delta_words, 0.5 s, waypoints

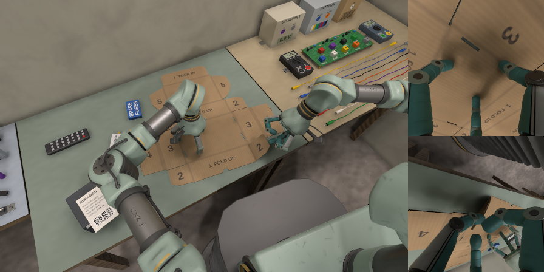R 239 707 410, -44 88 -16, -83 -47 -30, 16, tips 0 10 140, 16 9 109, -16 9 108. L -35 746 441, 1 100 0, -100 1 9, 88, tips 0 51 147, 45 -25 147, -46 -26 147. Base. Camera 763, 1 85 52, 100 -1 0

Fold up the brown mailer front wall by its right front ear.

R left 4 down 1 tipaway 0 close 1t500499502i500500500m500500500 L down 11 near 1 tipleft 1 open 5t500500499i500495501m497498501 B500500500
